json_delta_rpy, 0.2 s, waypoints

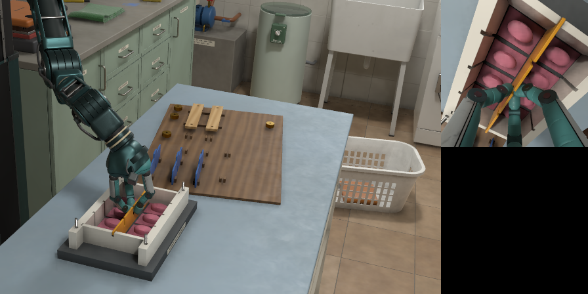R 514 -365 62, 8 3 -100, -100 -1 -8, 0, tips 0 -11 153, 6 3 151, -7 4 151. Base. Camera 984 -1466 800, -22 87 -44, 96 28 8

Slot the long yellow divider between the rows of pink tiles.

{"arm": {"position": {"x": -0.2, "y": 0.1, "z": -4.7}, "rotation": {"roll": -0.8, "pitch": -0.5, "yaw": -0.1}, "grip": 0.02, "thumb": {"thumb_x": 0.0, "thumb_y": 17.1, "thumb_z": -9.6}, "index": {"index_x": -15.0, "index_y": -9.0, "index_z": -11.2}, "middle": {"middle_x": 15.0, "middle_y": -11.0, "middle_z": -11.0}}, "base": {"forward": 0.3, "left": 0.0, "turn_left": 0.0}}
